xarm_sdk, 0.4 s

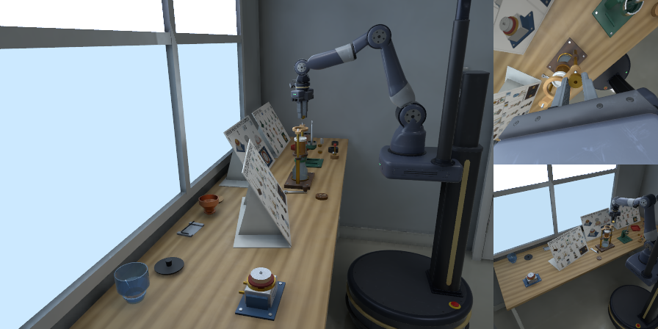R 533 20 1091, -1 0 -100, -51 -86 1, 25. Base. Camera 298 1743 1420, 27 -91 -31, -96 -28 -4
arm.set_servo_cartesian([533.4, 20.4, 1090.5, 179.6, 0.3, -30.6])
arm.set_gripper_position(192)
base.move(0.0, 0.0, 0.0)

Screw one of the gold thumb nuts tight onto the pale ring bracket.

arm.set_servo_cartesian([533.4, 20.3, 1088.7, 179.4, -0.1, -31.0])
arm.set_gripper_position(1)
base.move(0.0, -0.2, 0.0)
